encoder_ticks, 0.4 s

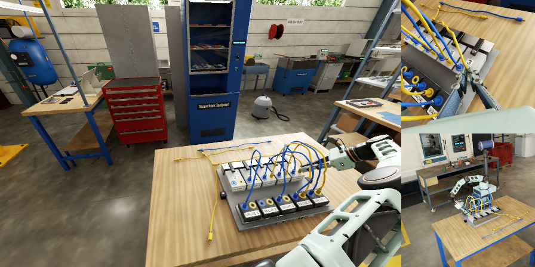R joints 78 71 35 41 5 84 -105, 435 -505 102, 45 44 -77, 69 -72 -1, 9. Torso joints 363. Base. Head -12 33. Camera 7 117 669, 82 -17 -55, -20 -98 0
2931,2852,2448,2515,2102,3006,850,9,363,0,0,2048,1916,2429

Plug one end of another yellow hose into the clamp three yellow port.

2928,2854,2447,2509,2101,3009,851,21,363,0,0,2048,1916,2429
